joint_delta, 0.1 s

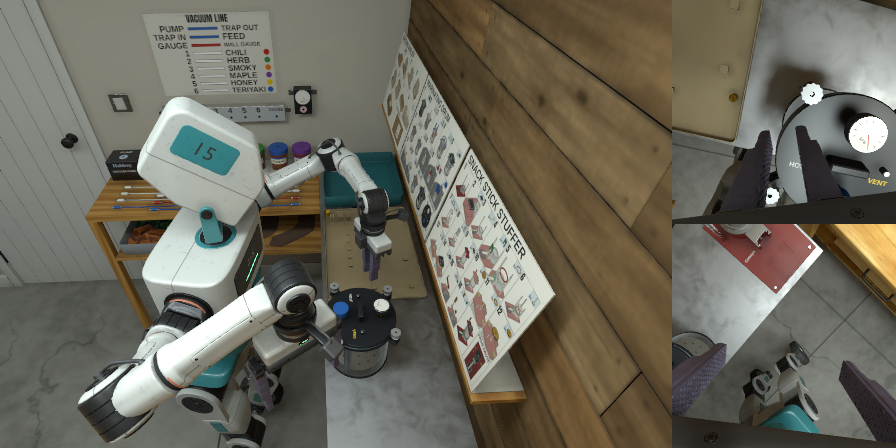R joints 162 51 -126 89 -49 115 -101, 359 -338 1294, 0 0 -100, -72 -70 0, 128. L joints 113 30 -94 94 -70 95 -82, 454 115 1105, 1 0 -100, 55 -84 1, 28. Torso joints 396. Base. Camera 481 -702 1997, -11 75 -66, 99 15 -1

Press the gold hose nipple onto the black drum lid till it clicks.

L476556464569470457666500 B500500500
